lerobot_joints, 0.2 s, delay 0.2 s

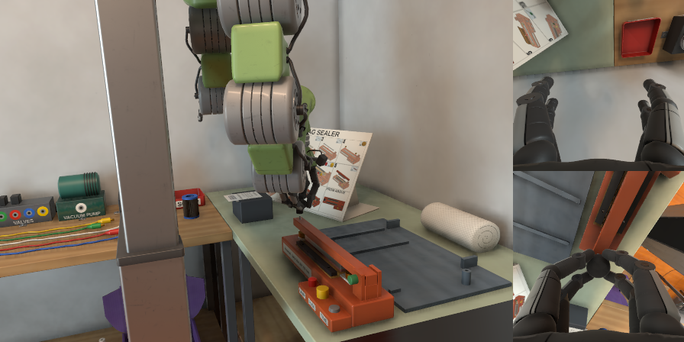R joints -63 -10 46 78 118 151 -26, 262 156 142, 0 0 -100, -90 -45 0, 10, tips 19 -13 146, 18 13 145, -18 14 145, -18 -15 146. L joints 80 23 61 38 129 136 42, 184 770 329, 5 25 -97, -99 12 -2, 126, tips 18 74 147, 18 -74 147, -18 -74 147, -18 74 147. Torso joints 816. Base. Camera -116 -852 472, 25 94 -22, 96 -27 -6
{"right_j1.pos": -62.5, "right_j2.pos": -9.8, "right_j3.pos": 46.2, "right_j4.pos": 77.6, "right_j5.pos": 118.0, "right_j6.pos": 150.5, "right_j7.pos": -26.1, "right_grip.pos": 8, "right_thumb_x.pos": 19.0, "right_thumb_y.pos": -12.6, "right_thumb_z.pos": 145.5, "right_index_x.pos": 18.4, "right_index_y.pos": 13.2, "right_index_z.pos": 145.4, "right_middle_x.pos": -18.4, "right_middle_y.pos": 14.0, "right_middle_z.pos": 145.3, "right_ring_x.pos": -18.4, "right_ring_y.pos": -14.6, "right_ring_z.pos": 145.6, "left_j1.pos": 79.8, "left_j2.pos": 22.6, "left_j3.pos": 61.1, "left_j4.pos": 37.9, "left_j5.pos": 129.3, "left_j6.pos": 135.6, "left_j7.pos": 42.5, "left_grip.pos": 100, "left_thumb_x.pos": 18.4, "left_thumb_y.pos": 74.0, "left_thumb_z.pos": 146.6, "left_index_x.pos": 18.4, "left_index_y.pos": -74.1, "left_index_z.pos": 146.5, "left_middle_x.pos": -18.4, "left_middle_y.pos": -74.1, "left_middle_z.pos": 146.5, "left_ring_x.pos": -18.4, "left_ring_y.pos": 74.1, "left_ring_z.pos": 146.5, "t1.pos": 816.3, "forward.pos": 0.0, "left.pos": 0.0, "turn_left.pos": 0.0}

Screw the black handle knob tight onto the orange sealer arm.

{"right_j1.pos": -62.3, "right_j2.pos": -9.3, "right_j3.pos": 44.6, "right_j4.pos": 78.1, "right_j5.pos": 119.2, "right_j6.pos": 149.0, "right_j7.pos": -25.1, "right_grip.pos": 0, "right_thumb_x.pos": 18.5, "right_thumb_y.pos": -4.2, "right_thumb_z.pos": 142.1, "right_index_x.pos": 18.4, "right_index_y.pos": 0.5, "right_index_z.pos": 140.1, "right_middle_x.pos": -18.4, "right_middle_y.pos": 1.3, "right_middle_z.pos": 140.2, "right_ring_x.pos": -18.4, "right_ring_y.pos": -1.6, "right_ring_z.pos": 140.3, "left_j1.pos": 79.8, "left_j2.pos": 22.6, "left_j3.pos": 61.1, "left_j4.pos": 37.9, "left_j5.pos": 129.3, "left_j6.pos": 135.5, "left_j7.pos": 42.5, "left_grip.pos": 100, "left_thumb_x.pos": 18.4, "left_thumb_y.pos": 74.0, "left_thumb_z.pos": 146.6, "left_index_x.pos": 18.4, "left_index_y.pos": -74.1, "left_index_z.pos": 146.5, "left_middle_x.pos": -18.4, "left_middle_y.pos": -74.1, "left_middle_z.pos": 146.5, "left_ring_x.pos": -18.4, "left_ring_y.pos": 74.1, "left_ring_z.pos": 146.5, "t1.pos": 816.3, "forward.pos": 0.2, "left.pos": -0.1, "turn_left.pos": 0.0}
